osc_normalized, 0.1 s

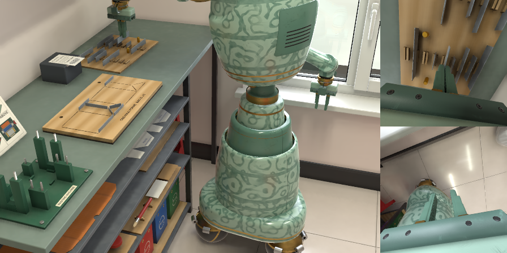R 3 -377 549, 1 1 -100, -87 -50 -1, 30. L 603 264 864, 1 0 -100, 86 51 0, 1. Base. Camera -1242 1246 1652, 69 -50 -52, -59 -80 -2

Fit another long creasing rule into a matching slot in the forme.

[0.000, 0.000, 0.000, 0.000, 0.000, 0.000, 0.45, 0.000, 0.000, 0.000, 0.000, 0.000, 0.000, 1.00, 0.000, 0.000, 0.000]
